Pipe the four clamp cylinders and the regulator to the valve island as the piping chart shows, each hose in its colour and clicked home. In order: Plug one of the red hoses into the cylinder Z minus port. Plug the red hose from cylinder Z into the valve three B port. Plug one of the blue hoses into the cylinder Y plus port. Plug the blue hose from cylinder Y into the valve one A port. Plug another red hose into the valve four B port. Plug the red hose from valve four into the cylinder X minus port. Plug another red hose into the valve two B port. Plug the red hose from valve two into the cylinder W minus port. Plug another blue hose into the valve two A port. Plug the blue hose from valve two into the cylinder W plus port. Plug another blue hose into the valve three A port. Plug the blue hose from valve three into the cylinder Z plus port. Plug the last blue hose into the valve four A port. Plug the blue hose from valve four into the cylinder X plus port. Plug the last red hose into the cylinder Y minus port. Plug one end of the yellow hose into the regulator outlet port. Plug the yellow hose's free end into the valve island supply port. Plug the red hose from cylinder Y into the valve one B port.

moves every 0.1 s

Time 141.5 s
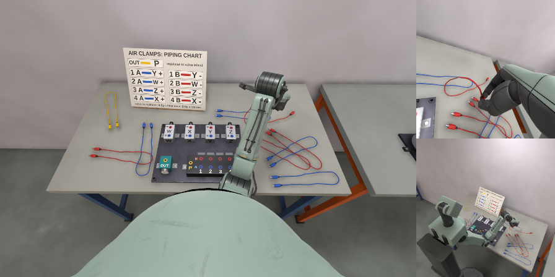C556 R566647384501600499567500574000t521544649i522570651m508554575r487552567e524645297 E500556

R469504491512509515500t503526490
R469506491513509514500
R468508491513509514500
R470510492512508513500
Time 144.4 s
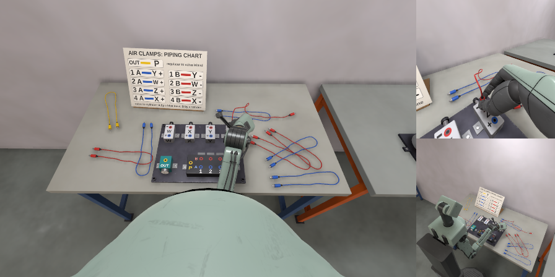C556 R533670387470581551582495556000t520543649i522570651m508554575r487552567e507661261 E500556

hold
R501501500500500501500
R501502500
R501502500501499501500
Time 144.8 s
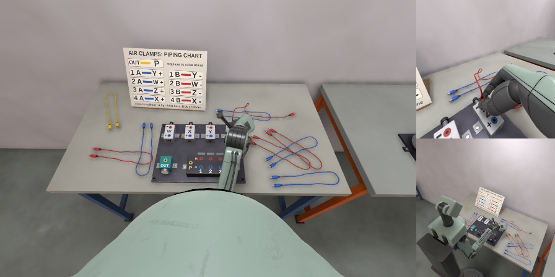C556 R533671387469581551582496556000t520543649i522570651m508554575r487552567e508661261 E500556

R500503500501499502500
R500503500
R500502500
R500503500
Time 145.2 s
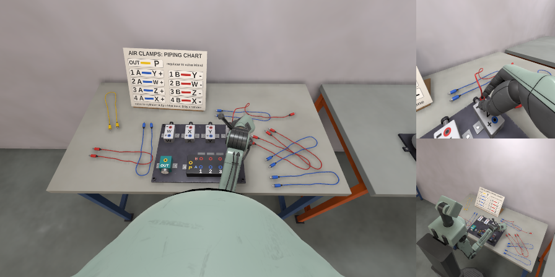C556 R533672387467579551582497557000t520543649i522570651m508554575r487552567e508661260 E500556

hold
R500503500t500512496i501488496
R500503500t501514495i502486495
Rt501516495i502484495
